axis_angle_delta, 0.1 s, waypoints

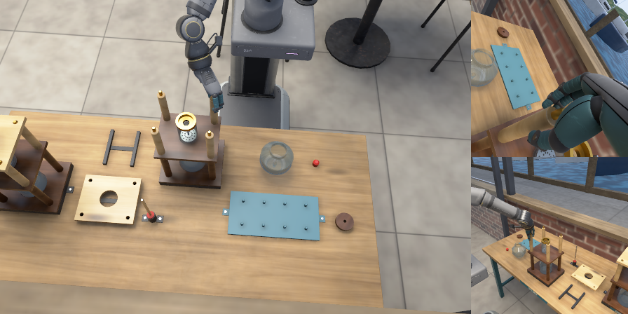R 472 -133 307, 2 0 -100, 87 50 2, 33, tips 13 17 104, 18 62 105, 3 62 105. Base. Camera 1095 -57 1206, -45 0 -90, -6 100 3

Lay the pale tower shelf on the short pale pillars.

position: 0.0 0.1 6.1; rotation: -0.85 0.51 0.08 0.5; gripper: 6.6; thumb: 0.0 -1.7 0.1; index: 0.0 1.7 0.1; middle: 0.0 1.7 0.0
base: -0.1 0.0 0.0
